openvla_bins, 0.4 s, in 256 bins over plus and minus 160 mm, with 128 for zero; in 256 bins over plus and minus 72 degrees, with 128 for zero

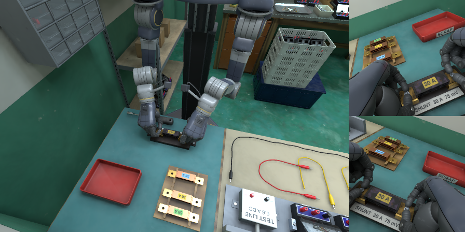R -60 67 726, 37 67 65, -26 74 -62, 0, tips 17 35 106, 18 56 108, 7 44 67, -10 42 60, -21 40 54. L 33 86 708, -36 52 77, 26 -74 62, 0, tips 18 -35 106, 19 -55 109, 7 -44 66, -10 -42 59, -22 -40 54. Base. Camera 633, 0 -64 -77

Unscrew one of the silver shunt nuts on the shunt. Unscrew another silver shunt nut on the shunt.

128 128 128 128 105 100 0 129 130 127 129 126 127 128 128 127 128 128 126 128 128 128 128 129 128 128 105 100 0 128 126 127 129 129 126 128 128 127 127 128 127 127 127 127 128 128 128
